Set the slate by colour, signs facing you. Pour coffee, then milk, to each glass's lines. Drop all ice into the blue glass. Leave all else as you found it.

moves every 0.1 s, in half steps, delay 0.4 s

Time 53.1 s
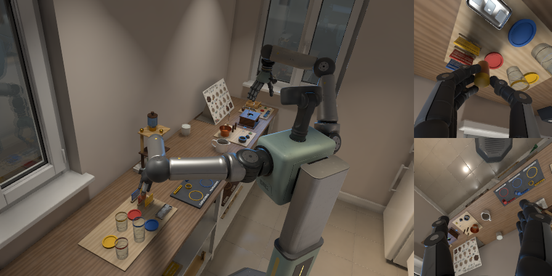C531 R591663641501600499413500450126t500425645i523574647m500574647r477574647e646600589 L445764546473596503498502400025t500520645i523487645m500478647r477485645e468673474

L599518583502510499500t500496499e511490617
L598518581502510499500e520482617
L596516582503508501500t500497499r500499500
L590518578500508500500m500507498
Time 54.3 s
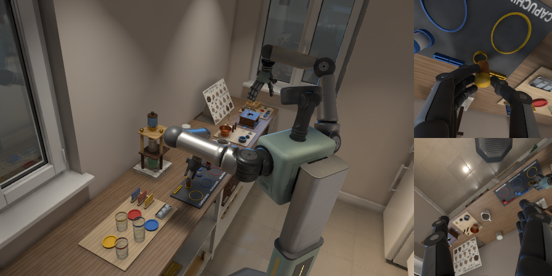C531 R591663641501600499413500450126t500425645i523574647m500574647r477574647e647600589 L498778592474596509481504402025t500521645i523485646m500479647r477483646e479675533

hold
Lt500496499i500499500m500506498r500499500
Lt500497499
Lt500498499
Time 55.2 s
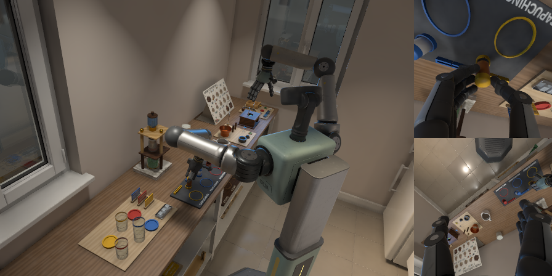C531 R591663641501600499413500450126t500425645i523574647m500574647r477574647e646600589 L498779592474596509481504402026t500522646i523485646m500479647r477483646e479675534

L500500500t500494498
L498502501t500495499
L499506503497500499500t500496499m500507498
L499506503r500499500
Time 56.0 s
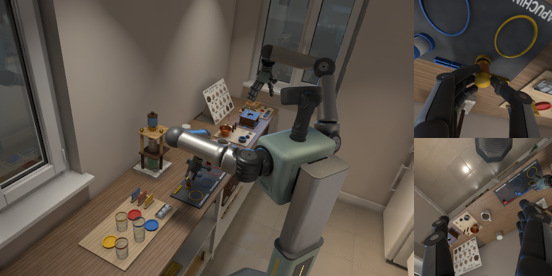C531 R591663641501600499413500450126t500425645i523574647m500574647r477574647e646600589 L498781593475597508481503402025t500521645i523486646m500478647r477484646e480676534

L501508497t500496499m500507498
L502508499t500495498i500501500m500508498r500501500
L502506499t500494498
L502506499
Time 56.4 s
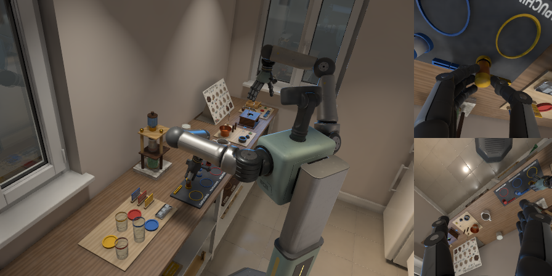C531 R591663641501600499413500450126t500425645i523574647m500574647r477574647e646600589 L497783593476597507481502402025t500522645i523485646m500479647r477483646e480677535

L501506497
hold
hold
Lt500498499m500504499
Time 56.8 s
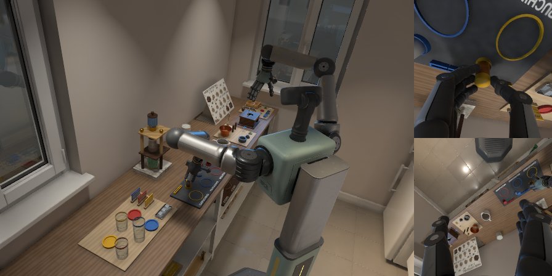C531 R591663641501600499413500450126t500425645i523574647m500574647r477574647e646600589 L497784593476597507481502402025t500521645i523486646m500479647r477484646e480678535

Lt500501500m500501500
Li500499500m500499500r500499500
Lt500501500
Lt500501500i500498500m500499500r500498500
Lt500502500i500498500m500499500r500498500
L502498499t500505500i500494500m500495500r500494500
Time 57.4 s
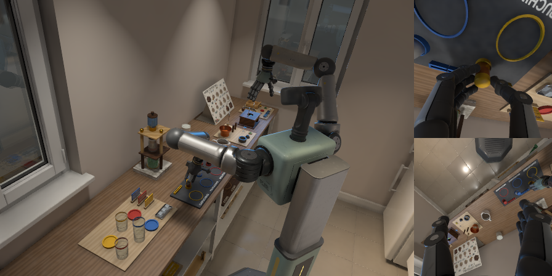C531 R591663641501600499413500450126t500425645i523574647m500574647r477574647e646600589 L497785593476597507481502402027t500522645i523486646m500478647r477484646e480679535

Lt500508500i500488500m500493499r500490500
Li500488500r500490500
Lm500498499
hold
hold
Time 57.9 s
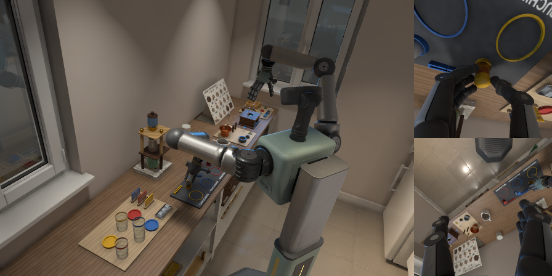C531 R591663641501600499413500450126t500425645i523574647m500574647r477574647e646600589 L497785593476597507481502402031t500524645i523483646m500475648r477481646e480679535

L502494499
L501488497
L496478495500506500500
L489466489499512498500
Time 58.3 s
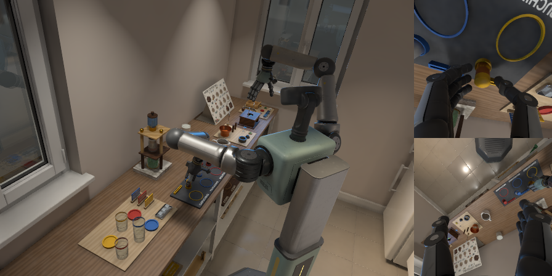C531 R591663641501600499413500450126t500425645i523574647m500574647r477574647e646600588 L497785593476597507481502402042t500530645i523472646m500471647r477471646e480679535

L479460480498522496500t500496500i500503500m500503500r500503500
L469462472496534495500t500493500i500506500m500507500r500506500
L458468465496542495500t500490500i500509500m500510500r500509500e472470436
L454478461498548494500t500495500i500503500m500504500r500503500
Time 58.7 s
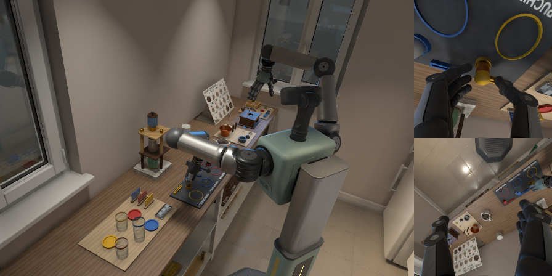C531 R591663641501600499413500450126t500425645i523574647m500574647r477574647e646600589 L497782593476597508478502403043t500531645i523471646m500471646r477471646e479676532

L451484459495552493500t500495499i500502500m500502500r500502500
L449490460493552494500t500499500m500501500
L449492460494552496500t500496500i500504500m500505500r500504500
L449492460494552496500t500496500
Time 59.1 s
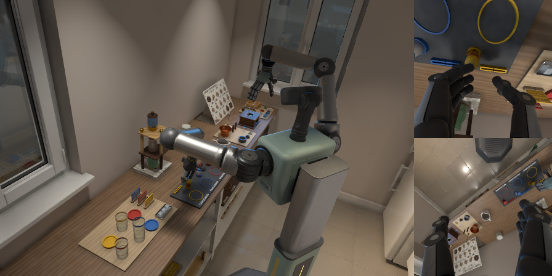C531 R591663641501600499413500450126t500425645i523574647m500574647r477574647e646601588 L489775587481598511453501412029t500524645i523478646m500478647r477478646e472671518

L452492461494552496500i500504500r500504500
L451494459494552496500t500497499i500501500r500501500e495492461
L452494461494552496500t500492497i500504499m500504499r500504499e498492473
L453496465493550499500t500500501i500502500m500501500r500502500e499492481
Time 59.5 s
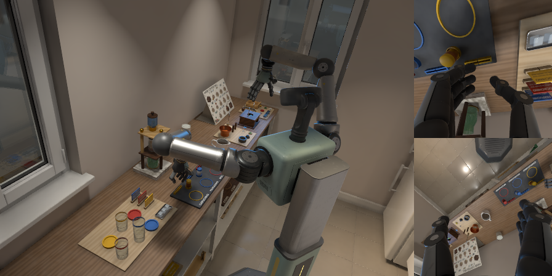C531 R591663641501600499413500450126t500425645i523574647m500574647r477574647e646601588 L478773578490599513423500436023t500521645i523480646m500481647r477479646e469670503

L455498464494548500500t500497500m500502500e499504487
L455498464494548500500t500503502i500500501m500499501e499508487
L455500464494548500500m500499500e500510494
L457502464492550501500m500499500e500506500
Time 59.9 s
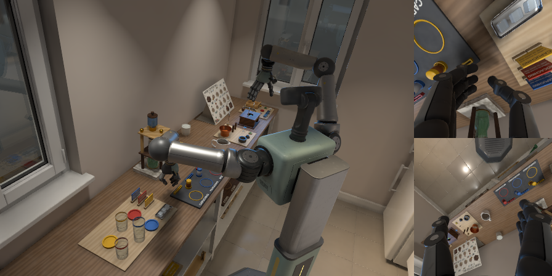C531 R591663640501600499413500450126t500425645i523574647m500574647r477574647e646600589 L467772570498599510405501470014t500516643i523483646m500484646r477483646e468668495

L457504464492548501500e500496500
L458508465494548502500t500501500e499508498
L462510470494542502500e499514503
L470514473494534502500
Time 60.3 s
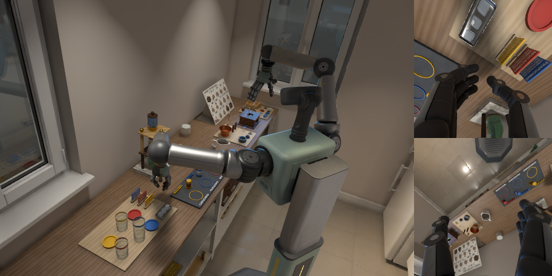C531 R591663641501600499413500450126t500425645i523574647m500574647r477574647e646600589 L457773562501600506400500506016t500517645i523483647m500484647r477484646e467670492

L482512482497524503500
L492510490499512503500
L498506496
L502500499500502500500
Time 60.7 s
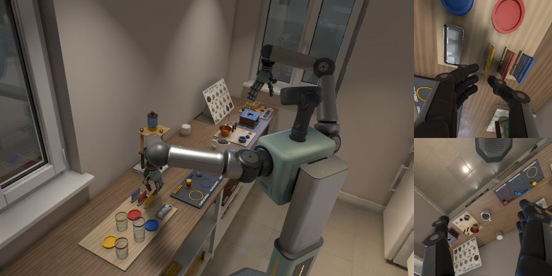C531 R591663640501600499413500450126t500425645i523574647m500574647r477574647e647600589 L447775555501600501407500538017t500518645i523484647m500484647r477484646e467671491

hold
hold
hold
L502502499
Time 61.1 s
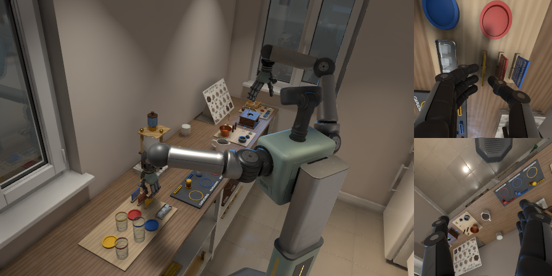C531 R591663641501600499413500450126t500425645i523574647m500574647r477574647e647600589 L445777553500600500411500545017t500518645i523484647m500484647r477484646e467672491

L502508499
L501516497
L501522497
L501526497e499520509
L504524498e500526506
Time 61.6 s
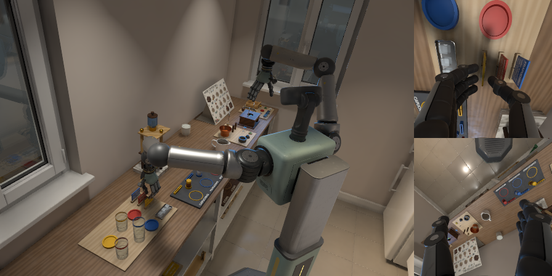C531 R591663641501600499413500450126t500425645i523574647m500574647r477574647e647600589 L445778554500600500411500546017t500518645i523484647m500484647r477484646e467672491

L503518497e500516506
L502508499
L504502498
L504500498
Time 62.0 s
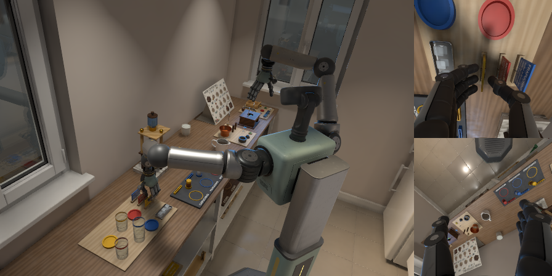C531 R591663641501600499413500450126t500425645i523574647m500574647r477574647e646600589 L445783553500600500411500546017t500518645i523484647m500484647r477484646e467674492

hold
Lt500497500i500502500m500502500
Lt500494500i500506500m500505500r500504501
Lr500504500
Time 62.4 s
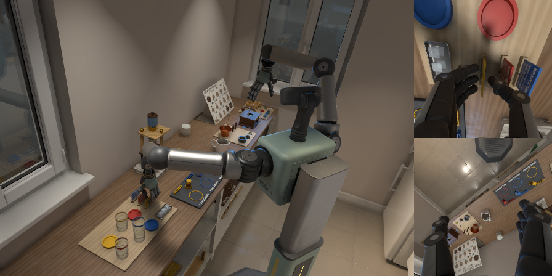C531 R591663641501600499413500450126t500425645i523574647m500574647r477574647e646600588 L445786553500600500411500546017t500518645i523484647m500484647r477484646e467677493

Lt500494500i500506500m500505500r500505500
Lt500494500i500506500m500505500r500506500
Lt500494500i500506500m500505500
Lt500494500i500505500m500505500r500505500
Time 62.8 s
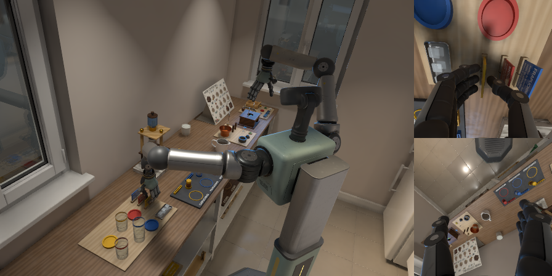C531 R591663641501600499413500450126t500425645i523574647m500574647r477574647e646600588 L445786553500600500411500546011t500515645i523487647m500486647r477485647e467677493

Lt500499499i500501499m500501500r500506500
Lt500490495i500506497m500505498r500505498
Lt500481489i500511494m500509495r500509495
L502496499t500474484i500515493m500513493r500512493
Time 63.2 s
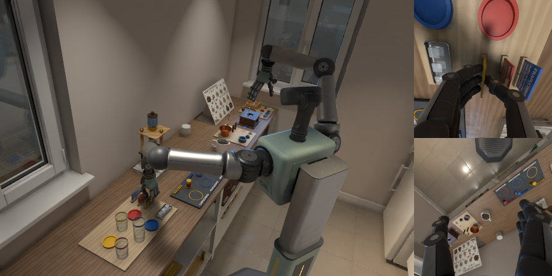C531 R591663641501600499413500450126t500425645i523574647m500574647r477574647e646600588 L445786553500600500411500546001t500510646i523492648m500491647r477491647e467676493

L502490499t500475485
L502482499
L504472498m500512495
L504466500
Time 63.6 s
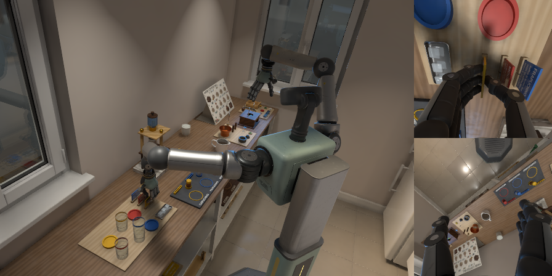C531 R591663641501600499413500450126t500425645i523574647m500574647r477574647e646600588 L445786553500600500411500546000t500509645i523493647m500493646r477492647e467677493

L503468501
L502478499
L502488499
hold
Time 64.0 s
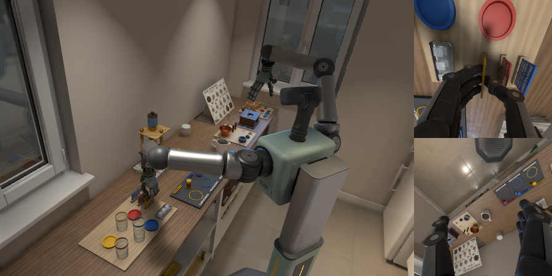C531 R591663641501600499413500450126t500425645i523574647m500574647r477574647e646600588 L445782553500600500411500546000t500508645i523493647m500493646r477492646e467675491

hold
L514492507503500503500
L528488517507500506500
L551482531510500513500
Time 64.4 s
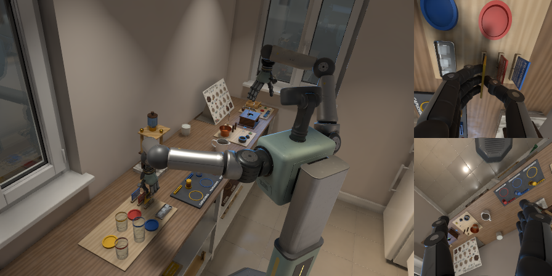C531 R591663641501600499413500450126t500425645i523574647m500574647r477574647e646600588 L445778553500600500411500546000t500508644i523493647m500492646r477492646e467674490

L575478545514502518500
L594476561518502523500
L603482568521500526500e501492539
L607492573521500526500
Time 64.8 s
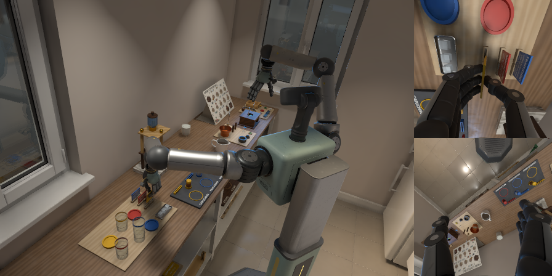C531 R591663641501600499413500450126t500425645i523574647m500574647r477574647e646600588 L450776557495600504411494546000t500508644i523493647m500492646r477492646e467674488

L604504570521502526500
L585516556517502521500
L567522542513500516500
L540520523508500510500
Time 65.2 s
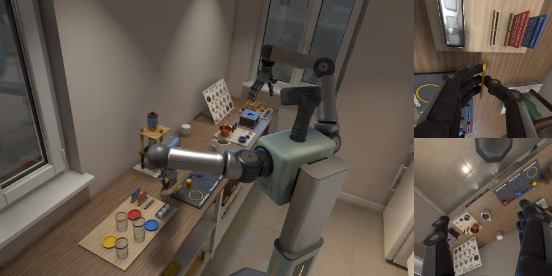C531 R591663640501600499413500450126t500425645i523574647m500574647r477574647e646600589 L471773572477595519415471544000t500508644i523493647m500492646r477492646e467672495

L518516508
L506508500503500501500
Lt500477487m500513494
hold
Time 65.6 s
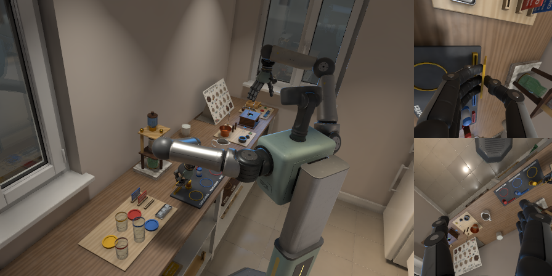C531 R591663641501600499413500450126t500425645i523574647m500574647r477574647e646600589 L485777582465590528420456541000t500508644i523493647m500492646r477492646e470676510

hold
hold
L504500500
L508504499499498498500
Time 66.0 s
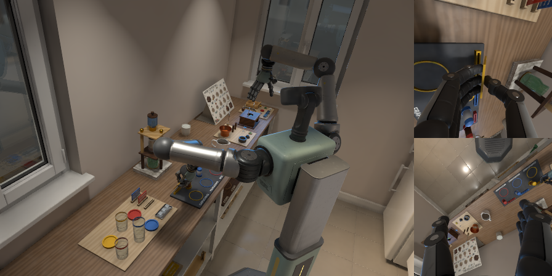C531 R591663640501600499413500450126t500425645i523574647m500574647r477574647e646600589 L485778582465589529420456540000t500508644i523493647m500493646r477492646e470677511

L509506496499496498500
L509506496
L509506496
L509506496
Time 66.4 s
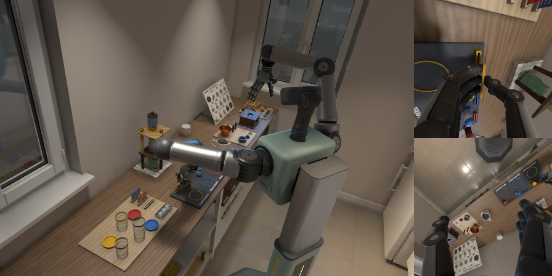C531 R591663641501600499413500450126t500425645i523574647m500574647r477574647e646600589 L486779582465589528419456540000t500508644i523493647m500493646r477492646e470677511

L507504495
L503504497
L500502500
L500502500
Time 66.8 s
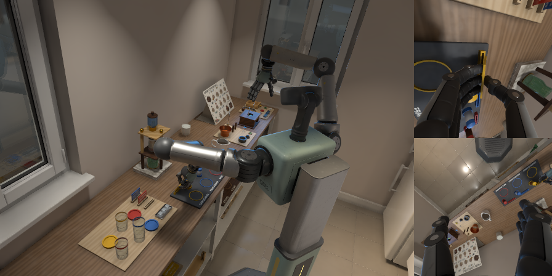C531 R591663641501600499413500450126t500425645i523574647m500574647r477574647e646600589 L487780581465590528419457539000t500508644i523493647m500493646r477492646e470678512

L500502500
L500502500
hold
L502500499
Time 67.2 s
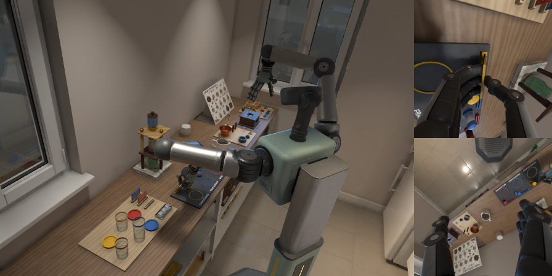C531 R591663641501600499413500450126t500425645i523574647m500574647r477574647e646600589 L487782581465590528419457539000t500508644i523493647m500493646r477492646e470679513

L500502500
L500502500e501494508
L502498499e501502502
hold
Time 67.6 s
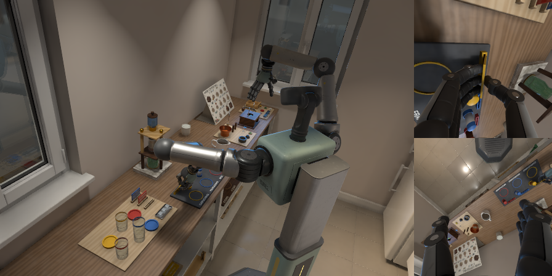C531 R591663641501600499413500450126t500425645i523574647m500574647r477574647e646600589 L487782581465590528419457539000t500508644i523493647m500493646r477492646e470679513

L501498497
hold
hold
hold
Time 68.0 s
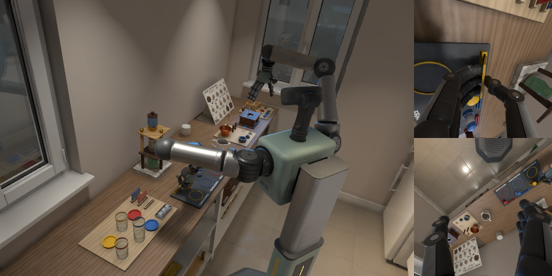C531 R591663641501600499413500450126t500425645i523574647m500574647r477574647e646600589 L487782582465590528419457539000t500508644i523493647m500493646r477492646e470680513

hold
L503498497
L507498495
L507500495
L506500498498500496500
L500498500495500487500
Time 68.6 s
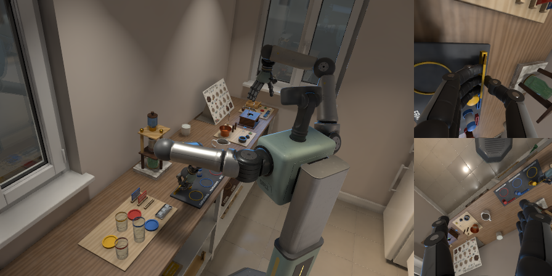C531 R591663641501600499413500450126t500425645i523574647m500574647r477574647e646600589 L487782581465590528419457539000t500508644i523493647m500493646r477492646e470679512

L493494503490500480500
L489494505489500479500
L490494506491500478500
L490494506492500480500
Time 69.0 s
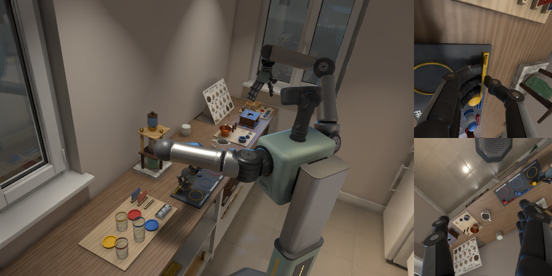C531 R591663641501600499413500450126t500425645i523574647m500574647r477574647e646600589 L488783581468591527418459539000t500508644i523493647m500493646r477492646e470679511

L491494506490500480500
L491496504490500480500
L489496505490500480500
L488496503490500480500
